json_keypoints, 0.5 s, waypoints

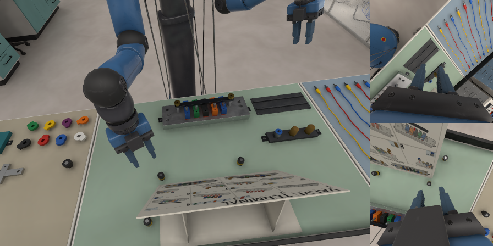R 540 -326 203, 21 4 -98, 17 -99 0, 40. L 342 332 264, 31 13 -94, 86 38 34, 31. Base. Camera 807 -270 659, -58 16 -80, 35 93 -7
{"right": {"points": [514.9, -330.5, 320.3, 535.1, -296.2, 203.2, 545.2, -355.2, 202.9]}, "left": {"points": [304.4, 316.4, 376.7, 363.5, 341.5, 272.2, 319.9, 322.5, 255.2]}, "base": [0.0, 0.0, 0.000]}

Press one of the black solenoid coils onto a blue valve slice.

{"right": {"points": [612.7, -415.0, 349.2, 601.4, -370.8, 234.3, 654.8, -397.8, 234.2]}, "left": {"points": [305.0, 317.2, 376.4, 364.0, 342.9, 272.0, 320.3, 323.8, 254.9]}, "base": [0.1, -0.1, 0.000]}
